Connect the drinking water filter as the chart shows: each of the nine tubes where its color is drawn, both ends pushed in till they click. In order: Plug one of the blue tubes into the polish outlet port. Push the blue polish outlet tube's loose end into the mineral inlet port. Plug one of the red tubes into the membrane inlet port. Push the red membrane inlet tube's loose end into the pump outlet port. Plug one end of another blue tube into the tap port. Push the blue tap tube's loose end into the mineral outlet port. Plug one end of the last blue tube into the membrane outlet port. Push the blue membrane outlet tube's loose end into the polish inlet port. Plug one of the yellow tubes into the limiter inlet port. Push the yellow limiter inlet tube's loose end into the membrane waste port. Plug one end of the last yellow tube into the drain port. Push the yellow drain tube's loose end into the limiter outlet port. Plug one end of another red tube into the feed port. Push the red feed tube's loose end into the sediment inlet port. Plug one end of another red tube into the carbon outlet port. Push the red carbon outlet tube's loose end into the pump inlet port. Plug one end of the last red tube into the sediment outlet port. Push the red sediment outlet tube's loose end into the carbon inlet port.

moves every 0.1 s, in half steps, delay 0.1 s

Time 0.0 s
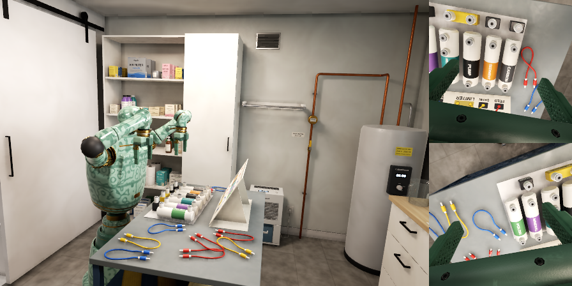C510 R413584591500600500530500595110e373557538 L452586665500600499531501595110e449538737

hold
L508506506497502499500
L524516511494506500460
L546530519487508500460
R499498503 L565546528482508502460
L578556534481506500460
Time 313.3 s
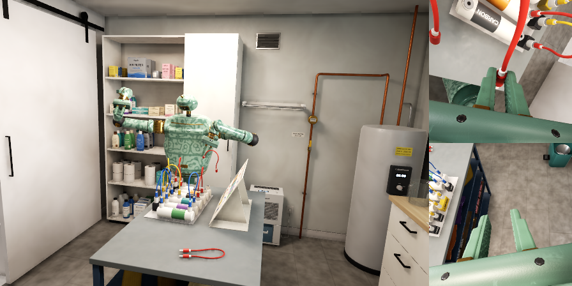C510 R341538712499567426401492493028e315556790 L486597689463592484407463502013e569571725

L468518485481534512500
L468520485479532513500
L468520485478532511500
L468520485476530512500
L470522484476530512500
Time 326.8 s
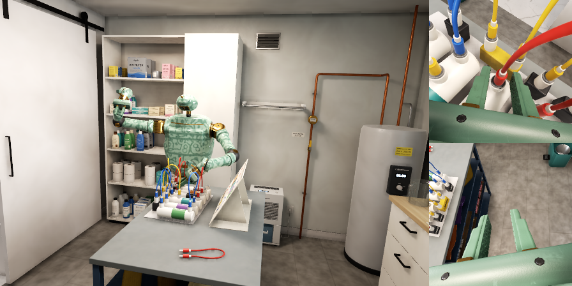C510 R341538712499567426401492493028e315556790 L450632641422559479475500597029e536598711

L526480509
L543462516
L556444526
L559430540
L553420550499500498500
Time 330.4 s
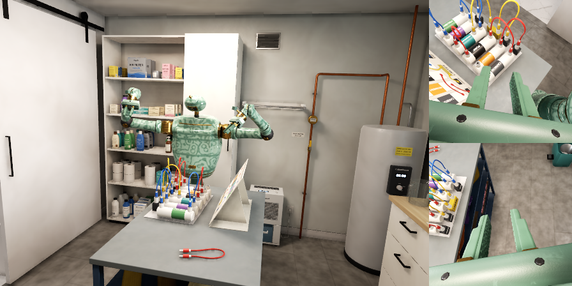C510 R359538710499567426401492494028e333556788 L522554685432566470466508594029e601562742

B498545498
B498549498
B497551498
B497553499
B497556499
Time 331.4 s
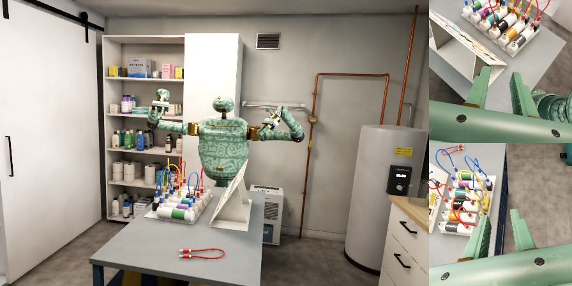C510 R415538703498567426400492495028e393556781 L578554676431566471467507594029e660562731

B497559498
B497558498
B497557499
B497556499
B498554498
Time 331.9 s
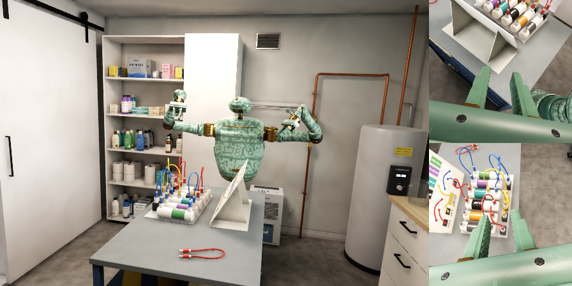C510 R445537699498567426400492496028e423556777 L608554671431566471468507594029e690562726

B498552498
B497549499
B497547499
B498543498
B498540498
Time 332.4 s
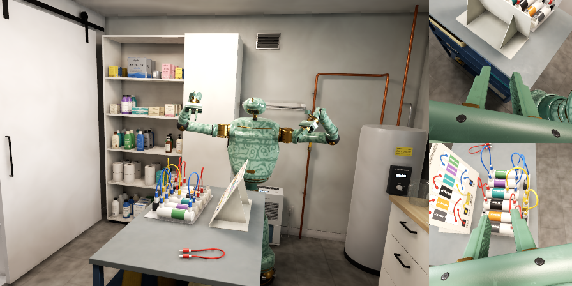C510 R468538696497567426400492496028e444556775 L631554667431566471468507595029e711562722

B498537499
B499533499
B499529499
B499524499
B499519500
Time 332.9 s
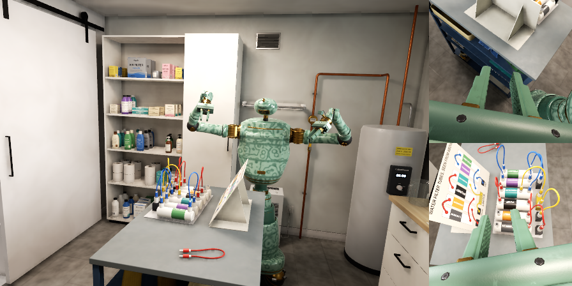C510 R488537693497567426400492497028e465556772 L650554663430566472469507595029e731562718

B499515500
B499511500
B500506500
B500503498
B500503494
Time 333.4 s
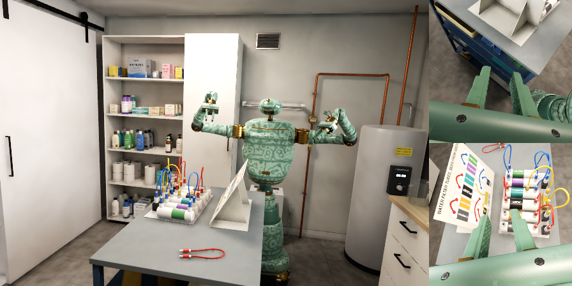C510 R494537692497567426400492497028e470556771 L656554662430566472469507595029e736562717

B500506488
B500510482
B500514475
B501517468
B501521460
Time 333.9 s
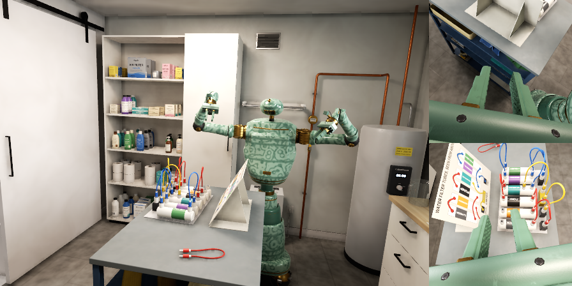C510 R493538698493567426400492502028e474556777 L654554659429566475474507596029e737562710

B501524455
B501527449
B501531444
B502533439
B503536433
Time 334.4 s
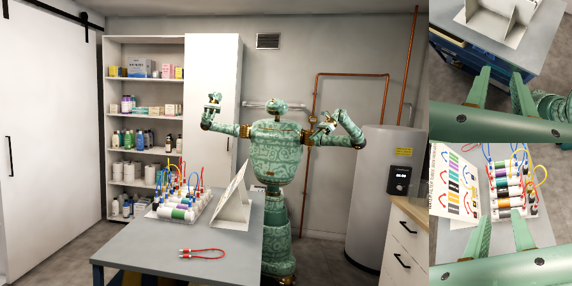C510 R494538717479567429403492521028e493556802 L644554648426566490493508599029e734562678

B502538430
B502540426
B503542423
B503544419
B503545417
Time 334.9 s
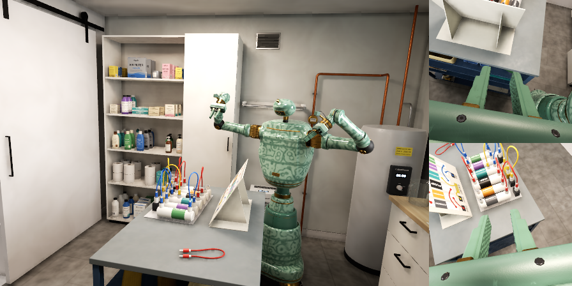C510 R500537741462567436411492544028e517556821 L629554638426566508517508598029e726562648

B504546414
B504546415
B504547413
B504548412
B503546414
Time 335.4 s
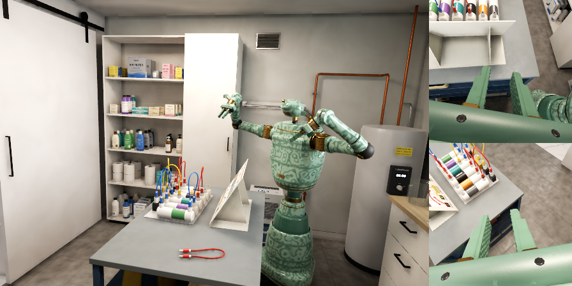C510 R518537770443567453431492572028e565556841 L605554629433566533549507587029e696562603

B503547413
B504545416
B504545417
B503543422
B503541424
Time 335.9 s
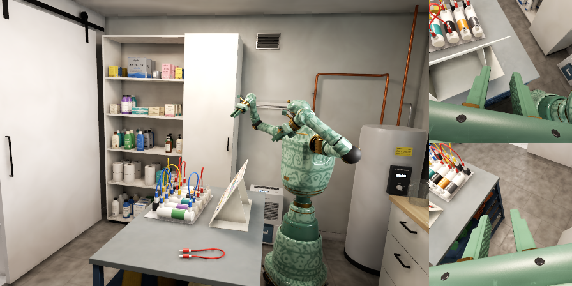C510 R540537788432567471454492588028e601556843 L584554629445566550572507569029e668562580

B503540426
B502537431
B502535436
B502532441
B501529446
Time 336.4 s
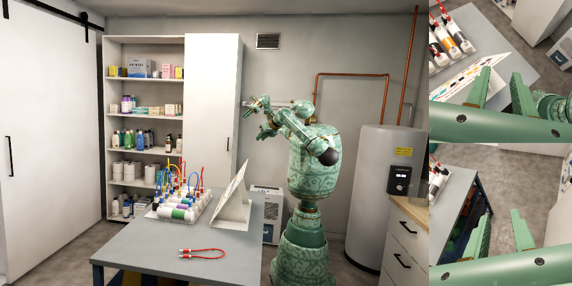C510 R566537799427567491481492598028e643556834 L563554634461566564588507546029e627562564

B501526451
B501523457
B501520464
B500516471
B500512477
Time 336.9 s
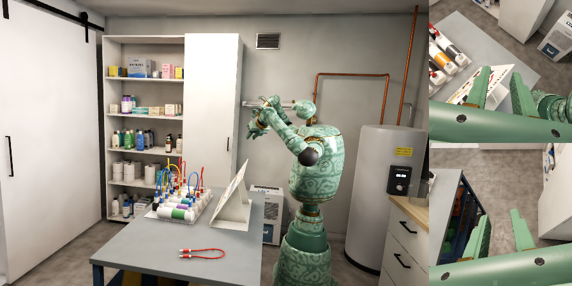C510 R581537802426567502495492600028e659556827 L553554640471566569594507533029e609562560

B500509483
B500505491
hold
hold
hold
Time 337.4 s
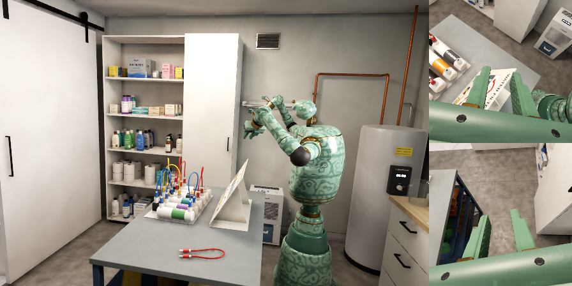C510 R586537803426567506501492600028e666556823 L550554642475566571596507527029e602562560

hold
B500502500
B499506500
B499509500
B499512500
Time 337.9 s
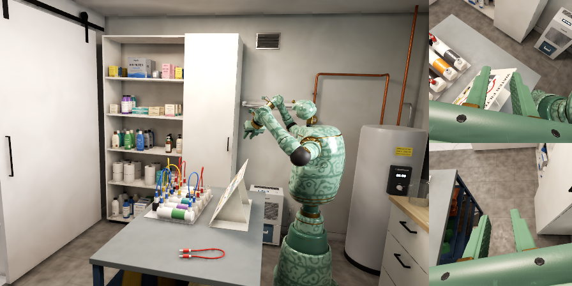C510 R586538802426567506501492600028e665556821 L550554641475566570596508528029e601562558

B499515500
B498519500
B498522501
B497525501
B497528501
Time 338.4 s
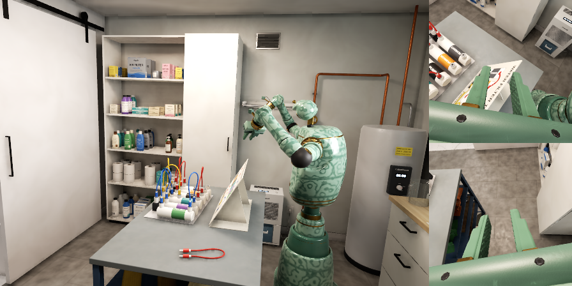C510 R584537792426567506500492600028e664556811 L548554631474566570596508528029e600562547

B497531500
B497533500
B496537501
B496539501
B496542501
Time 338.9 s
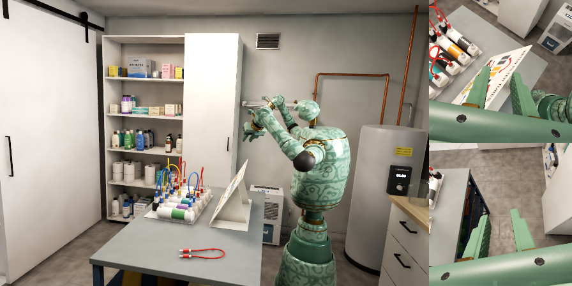C510 R582538777426567506500492600028e661556797 L546554615474566570596508528029e598562533

B496544501
B495546501
B495548500
B495550500
B495551501
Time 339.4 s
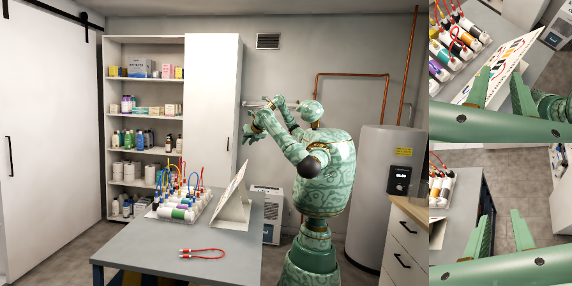C510 R578538750426567506500492600028e656556768 L542554589474566570596508528029e594562504

B495553501
B494554501
B494556501
B494557501
B494557501
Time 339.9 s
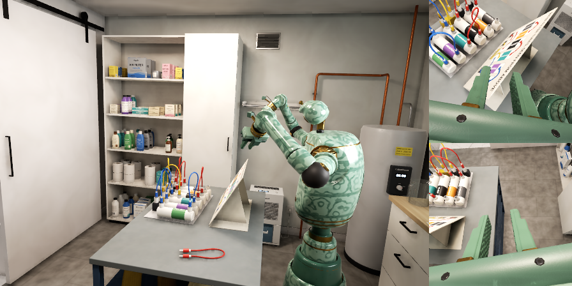C510 R573538724426567505500492600028e652556745 L538554563474566570596508528029e591562481

B494558501
B494559501
B494559501
B494560501
B494558501
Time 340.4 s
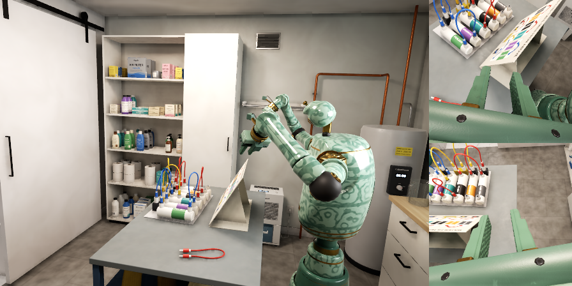C510 R568538693426567505499492600028e648556714 L534554532474566570595508529029e587562450

B494558501
B494558501
B494557501
B495557501
B495556501
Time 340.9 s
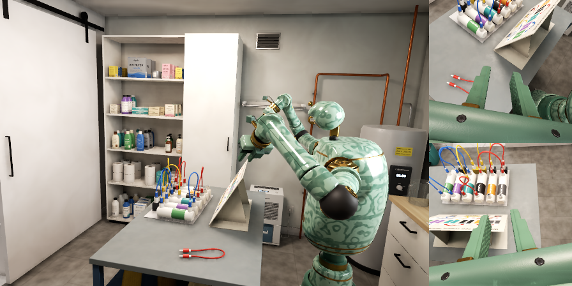C510 R563538659426567505499492600028e642556678 L529554497473566570595507529029e582562413

B494555501
B494553501
B495551501
B495550501
B495547501
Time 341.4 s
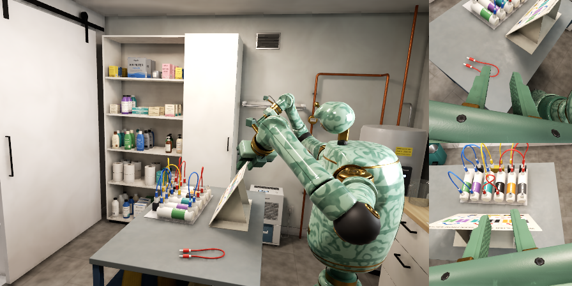C510 R559537630426567505499492600028e637556650 L526554468473566570595508530029e579562385

B495546501
B496544501
B496540501
B496538501
B496536500
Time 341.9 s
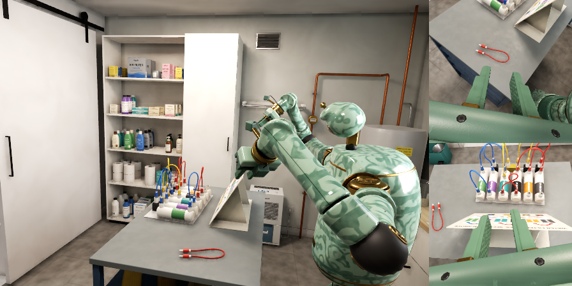C510 R555538607426567504498492600028e634556627 L523554445473566570595507530029e576562362

B497533500
B497531501
B497528501
B498524500
B498522500
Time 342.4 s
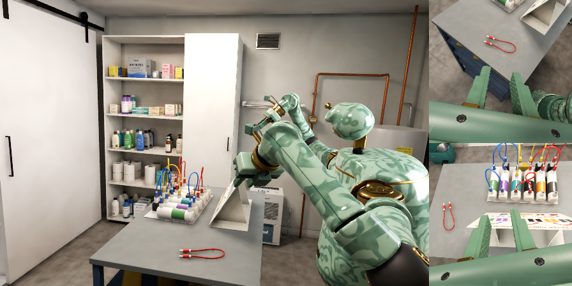C510 R553537591426567504498492600028e632556614 L521554429473566570595507530029e575562349

B498518500
B498515501
B499512501
B499509500
B500505500
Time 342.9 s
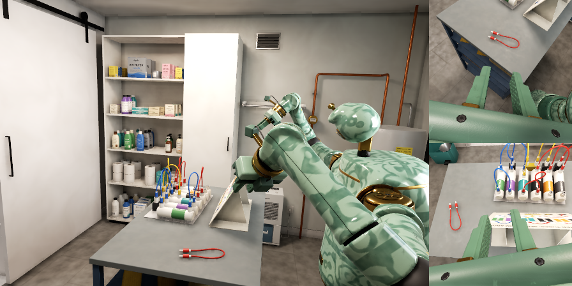C510 R552537582426567504498492600028e630556604 L520554420473566570595507530029e573562339

hold
hold
hold
hold
R499500498502498499500
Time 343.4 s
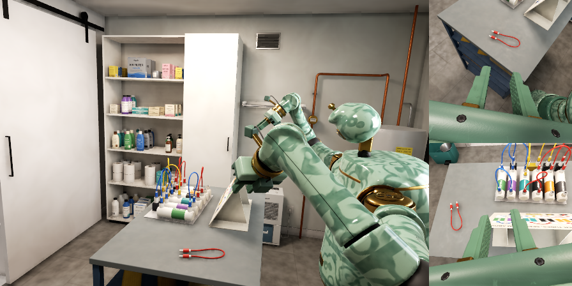C510 R551538581426567504498492600028e630556604 L519554419473566570595507530029e573562338

R494510494508492498500
R488520487514484498500
R480534475520476496500
R472544465524472495500
R466550458525470494500
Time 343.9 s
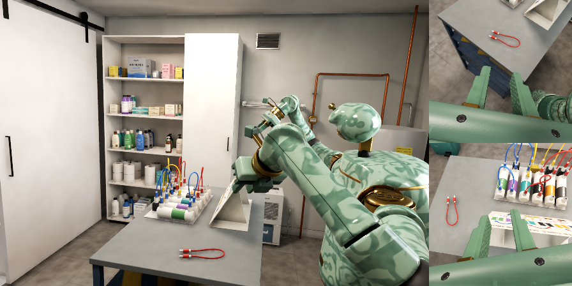C510 R549542578427569502487483598028e629557604 L519554419473566570595508530029e573562338

R465552456524470497500
R464554453524468497500
R461556449524468497500
R460556447524468497500
R460556447524468497500
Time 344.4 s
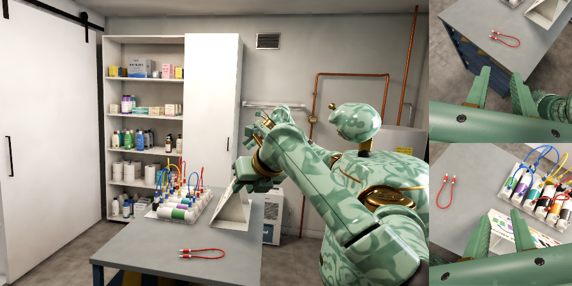C510 R539556567430572499460463584028e621560603 L519554419473566570595508530029e573562338

R462554447522468497500
R462554447523468499500
R462554447525468499500
R464550446525470499500
R464550446523468499500
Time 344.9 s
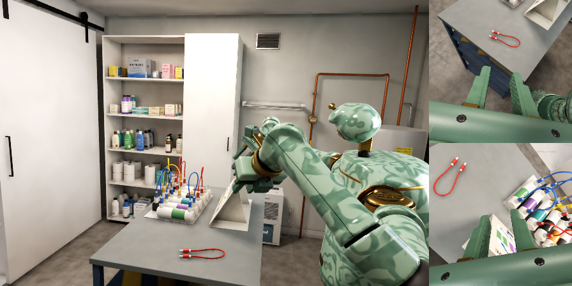C510 R527572551434575495436447555028e607564599 L519554419473566570595508530029e573562338

R465550448523468499500
R464548453523468499500
R466546452523468501500
R467548454523468501500
R467546454523468501500
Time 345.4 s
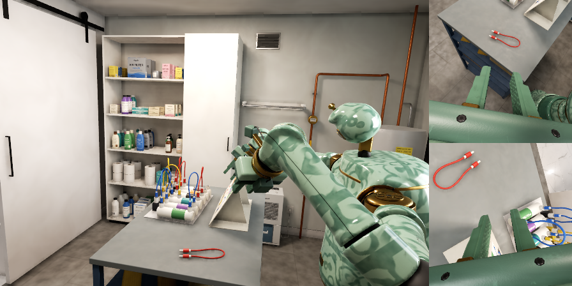C510 R518584539436577492424440525028e597567594 L519554419473566570595508530029e573562338

R469546455523468501500
R469546455523468501500
R470544457523468501500
R470542459523468501500
R472542463523470501500
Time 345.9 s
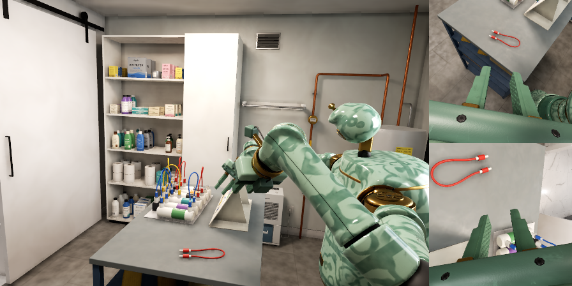C510 R509597527439579491422438488028e586569587 L519554419473566570595508530029e573562338

R472544463523470501500
R472542463523468501500
R474542464523468501500
R475542468523468501500
R475542468523468501500
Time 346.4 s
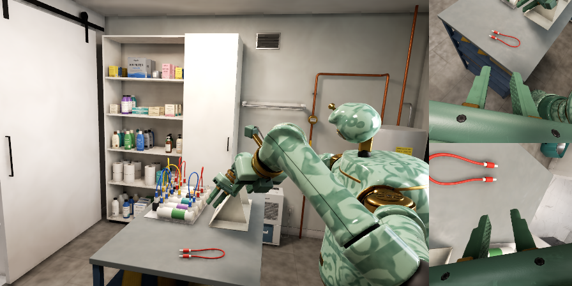C510 R500610517442581491432445451028e576571576 L519554419473566570595508530029e573562338

R474540470523468501500
R476542472523468501500
R477542474523468501500
R478540476523468501500
R478540477523468501500
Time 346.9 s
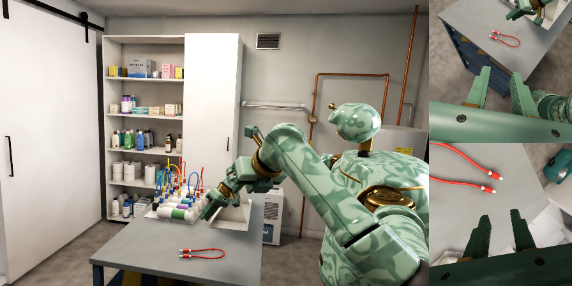C510 R494620510444582491449458425028e571573569 L519554419473566570595508530029e573562338

R479540479523468501500
R479538479523468501500
R479538481523468501500
R483538484523468501500
R485536486523468501500
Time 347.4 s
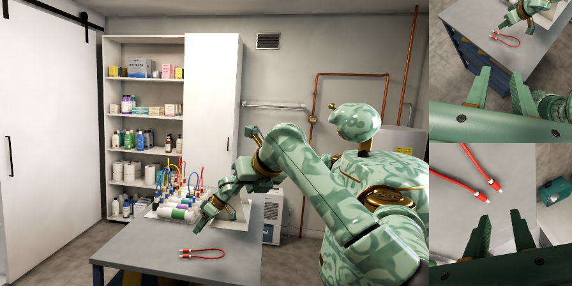C510 R487632504446584493478478405028e565575558 L519554419473566570595508530029e573562338

R486534490523468501500
R489532493523468499500
R492526494518472498500
R495518497515478500500
R498508501509488501500
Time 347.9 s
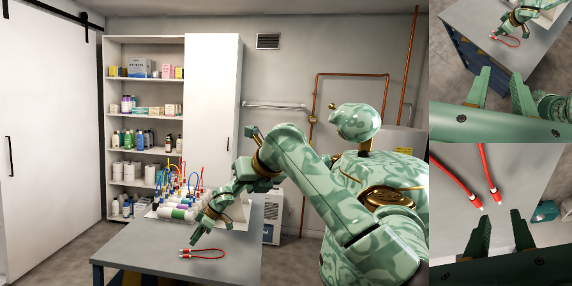C510 R484640502448585495503496400028e563576552 L519554419473566570595507530029e573562338

hold
R502498499
hold
R500502500
R496514501499500498500
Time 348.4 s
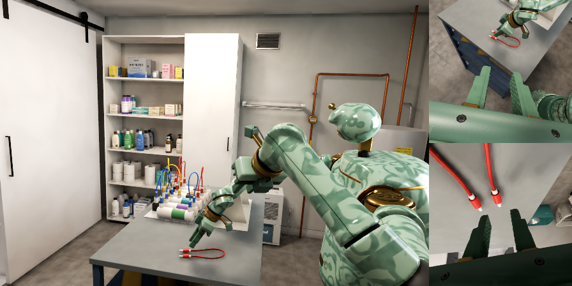C510 R483642502448585495509500400028e563576551 L519554419473566570595507530029e573562338

R490528501
R485542500501500497500e499534475
R485550500501502497500
R490548501
R494536502500500500500
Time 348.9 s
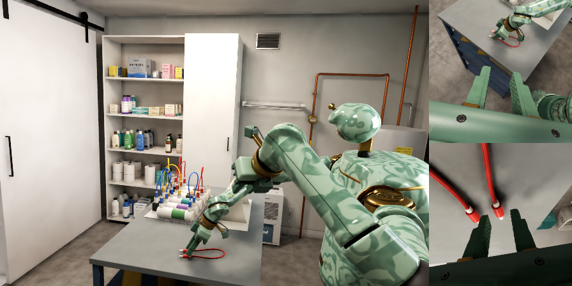C510 R480652502450587496508500400028e562582546 L519554419473566570595507530029e573562338

R498524501
R500516500
hold
hold
hold
R500506500500500500472
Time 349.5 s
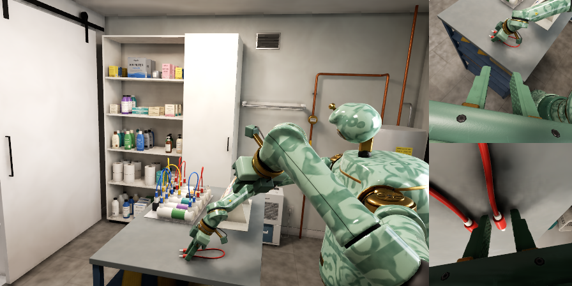C510 R479656502450586496508500400028e562586544 L519554419473566570595508530029e573562338

hold
hold
hold
hold
hold
R501492504497508497500
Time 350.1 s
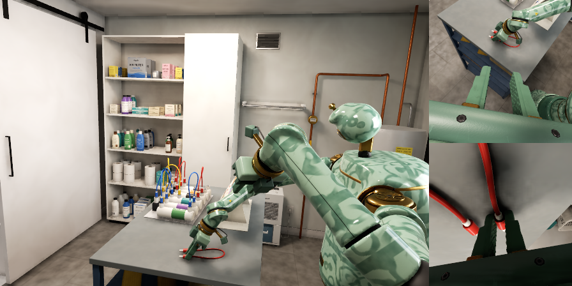C510 R480656502450586495508499400013e562586544 L519554419473566570595508530029e573562338

R502480508492516494500
R504464507487522492500
R509456510484526490500
R510456512484528488500
R509456514484530488500
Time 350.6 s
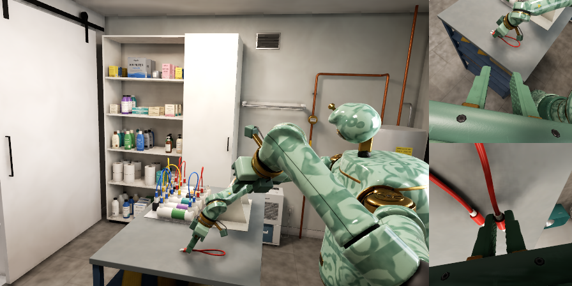C510 R481649504455589495490490401013e562582546 L519554419473566570595507530029e573562338

R508458518486530490500
R508458520486530490500
R509460522486532490500
R507460523484532490500
R505462524484532490500
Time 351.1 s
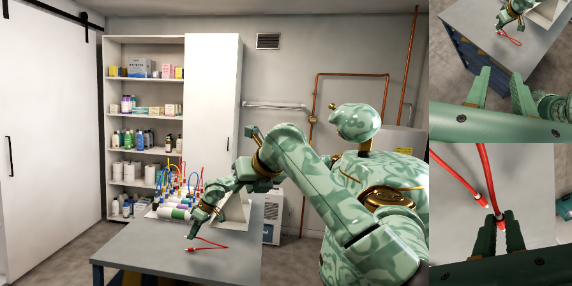C510 R483638509462592495462479410013e562576551 L519554419473566570595507530029e573562338

R504462526486534490500
R504464526486532490500
R504464526485532492500
R505464530485534492500
R505464530485534492500
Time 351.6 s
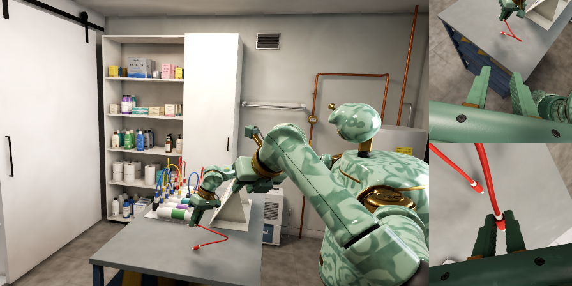C510 R484627516468594492433471432013e564571556 L519554419473566570595507530029e573562338

R503466529485534492500
R501466529483534493500
R501466529484532495500
R501466531484532495500
R501466529484532495500
